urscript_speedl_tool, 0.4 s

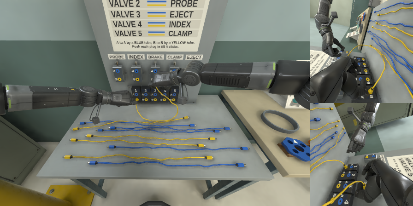R 20 330 494, -8 78 62, -98 -17 8, 13, tips 17 27 106, 17 67 108, 6 44 74, -10 40 66, -21 39 59. L -135 419 468, 20 76 62, -98 21 7, 13, tips 17 -27 107, 17 -67 108, 7 -44 74, -10 -40 66, -22 -39 59. Base. Head 0 38. Camera 562, 0 66 75, 100 0 0

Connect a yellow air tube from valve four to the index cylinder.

speedl(in_tool([0.077, -0.054, -0.051, 0.41, -0.10, 0.37]), a=5) # right
rq_move(220) # right
set_thumb([0.000, 0.000, 0.000]) # right
set_index([0.000, 0.000, 0.000]) # right
set_middle([0.000, 0.000, 0.000]) # right
set_ring([0.000, 0.000, 0.000]) # right
set_little([0.000, 0.000, 0.000]) # right
speedl(in_tool([0.049, 0.020, -0.134, -0.33, -0.07, -0.30]), a=5) # left
rq_move(219) # left
set_thumb([0.000, 0.000, 0.000]) # left
set_index([0.000, 0.000, 0.000]) # left
set_middle([0.000, 0.000, 0.000]) # left
set_ring([0.000, 0.000, 0.000]) # left
set_little([0.000, 0.000, 0.000]) # left
set_base([0.000, 0.000, 0.000])
set_head([0.00, 0.00])
